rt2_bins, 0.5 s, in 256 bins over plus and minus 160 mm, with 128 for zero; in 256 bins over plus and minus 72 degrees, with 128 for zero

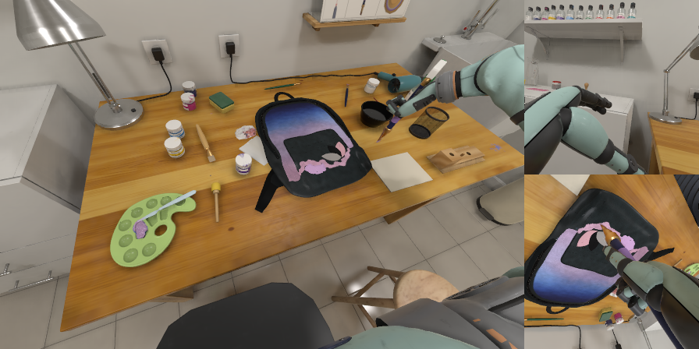R 524 -497 228, 94 9 -32, -31 58 -75, 0, tips 60 76 68, 19 40 51, 4 38 45. L 341 450 119, 74 -52 -43, -67 -62 -41, 81, tips 13 10 103, 18 -89 104, 3 -89 105. Base. Head -17 44. Camera 180 -23 525, 52 -21 -83, -29 -96 6

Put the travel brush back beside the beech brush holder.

0 128 127 128 128 128 128 255 128 128 128 128 128 128 128 128 128 128 127 128 128 128 128 0 128 128 128 128 128 128 128 128 128 129 115 127 128 128
